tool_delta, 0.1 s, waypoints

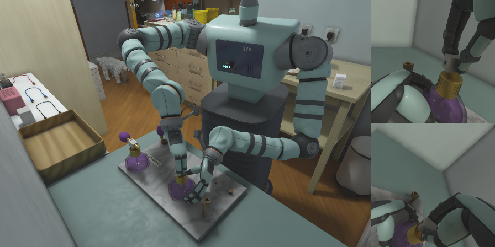R -31 462 452, 2 100 -2, 13 -2 -99, 12, tips 11 26 104, 17 50 105, 4 51 105. L -27 543 447, -82 53 -21, -25 0 97, 77, tips 13 12 103, 18 -76 106, 4 -78 106. Base. Camera 591, -2 57 82, 100 4 0

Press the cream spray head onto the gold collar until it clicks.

R499500504501500499489t505534483i499478489m500488494 L500500501500499501487t500499500i500500501m500501500 B500500500
